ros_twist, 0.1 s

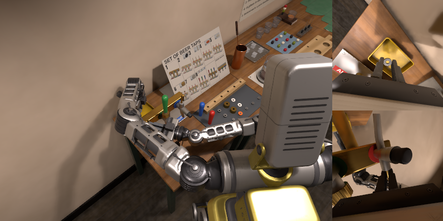R 345 365 184, 37 93 0, -93 37 0, 6. L 532 425 44, 0 0 -100, 94 -33 0, 22. Base. Camera -179 304 1052, 57 -2 -82, -7 -100 -3

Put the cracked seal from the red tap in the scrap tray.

right_twist: {linear: {x: 0.000, y: 0.000, z: 0.000}, angular: {x: 0.00, y: 0.00, z: 0.00}}
right_gripper: {position: 0.000}
left_twist: {linear: {x: -0.001, y: 0.001, z: -0.069}, angular: {x: 0.00, y: 0.00, z: 0.00}}
left_gripper: {position: 0.000}
cmd_vel: {linear: {x: 0.000, y: 0.000}, angular: {z: 0.00}}
